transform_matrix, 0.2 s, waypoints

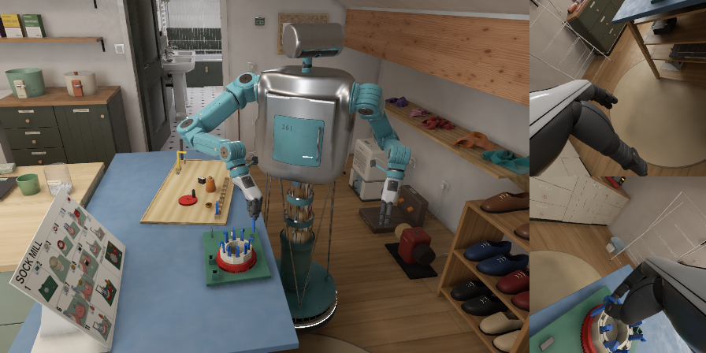R 482 -43 160, 1 3 -100, 63 77 3, 0, tips 15 35 124, 16 55 126, 6 45 63. L 192 365 90, -14 -3 -99, -99 -5 14, 96, tips 15 12 123, 21 -106 124, 4 -106 125. Base. Camera 1375 311 794, -84 -30 -45, -34 94 1
right matrix: -0.774 0.633 0.007 0.482 0.633 0.773 0.032 -0.043 0.015 0.029 -0.999 0.160; gripper: 0.000; thumb: 0.015 0.035 0.124; index: 0.016 0.055 0.126; middle: 0.006 0.045 0.063
left matrix: 0.050 -0.988 -0.143 0.192 -0.998 -0.046 -0.033 0.365 0.026 0.144 -0.989 0.090; gripper: 0.096; thumb: 0.015 0.012 0.123; index: 0.021 -0.106 0.124; middle: 0.004 -0.106 0.125
base: 0.000 0.000 0.000

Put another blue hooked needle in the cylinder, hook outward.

right matrix: -0.729 0.685 0.009 0.515 0.685 0.728 0.033 -0.050 0.016 0.030 -0.999 0.147; thumb: 0.017 0.046 0.120; index: 0.018 0.043 0.121
